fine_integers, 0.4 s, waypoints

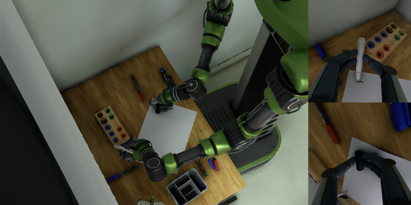R 390 -91 19, 37 -13 -92, -86 32 -39, 11, tips 0 -15 144, 12 12 145, -12 13 145. L 601 39 63, 51 -48 -72, -60 -80 11, 9, tips 0 14 145, 12 -12 146, -12 -11 146. Base. Camera 680 572 1962, -14 -33 -93, -91 40 -1
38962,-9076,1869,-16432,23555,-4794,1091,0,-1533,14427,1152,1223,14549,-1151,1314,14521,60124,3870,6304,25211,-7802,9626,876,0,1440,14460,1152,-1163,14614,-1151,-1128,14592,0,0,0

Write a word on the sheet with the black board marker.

38934,-9111,1625,-16434,23574,-4785,25,0,873,13167,1152,-562,13760,-1151,-484,13745,58540,5313,6310,25220,-7799,9638,0,0,-920,13322,1151,784,13669,-1152,835,13676,-2,3,2
